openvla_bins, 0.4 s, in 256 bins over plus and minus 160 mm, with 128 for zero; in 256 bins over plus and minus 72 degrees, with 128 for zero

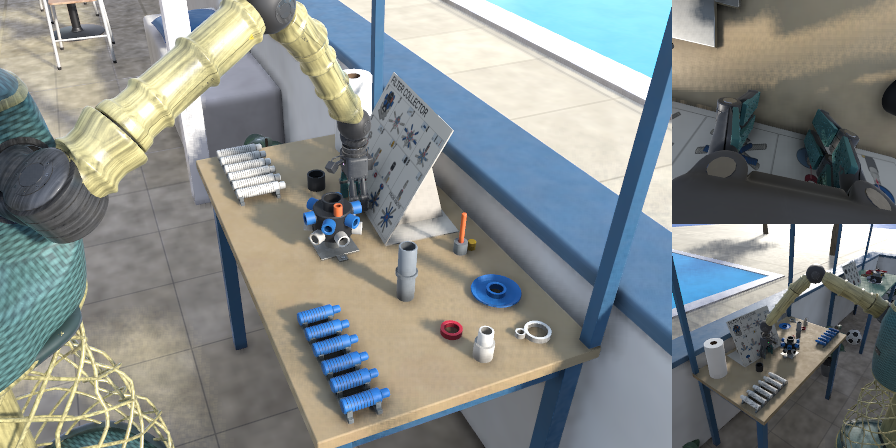R 49 -68 1760, 1 82 57, -28 -54 79, 70. Base. Camera 1775, -2 -82 -57

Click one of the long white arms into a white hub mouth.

143 125 131 128 128 128 159 128 128 128
